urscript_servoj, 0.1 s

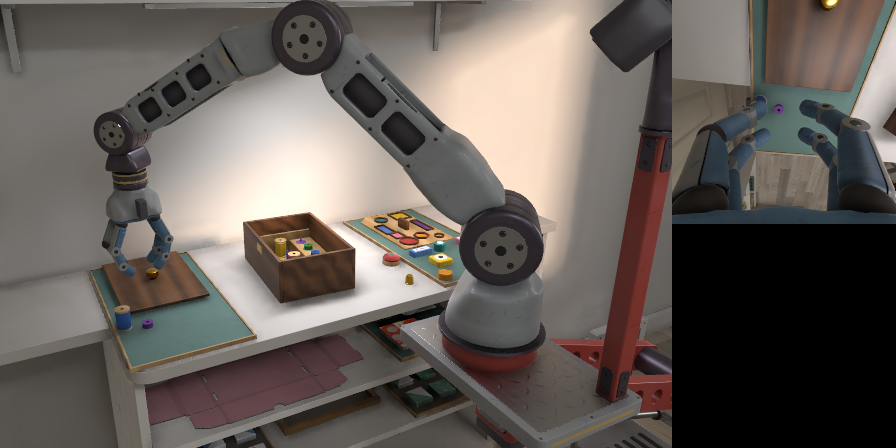R joints 41 40 81 -1 59 131, 786 -424 126, -1 0 -100, -99 -15 1, 35, tips 18 -25 147, 18 25 147, -18 25 147, -18 -25 146. Torso joints 359. Base. Camera 953 686 601, -43 -83 -35, -89 46 0
servoj([0.7138, 0.6995, 1.4156, -0.0088, 1.0305, 2.2782])
rq_move(185)
set_thumb([0.018, -0.025, 0.147])
set_index([0.018, 0.025, 0.147])
set_middle([-0.018, 0.025, 0.147])
set_ring([-0.018, -0.025, 0.146])
set_torso([0.359])
set_base([0.000, 0.000, 0.0000])

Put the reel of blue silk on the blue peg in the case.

servoj([0.6629, 0.7637, 1.3595, -0.0025, 1.0144, 2.3052])
set_thumb([0.018, -0.026, 0.147])
set_index([0.018, 0.026, 0.147])
set_ring([-0.018, -0.025, 0.147])
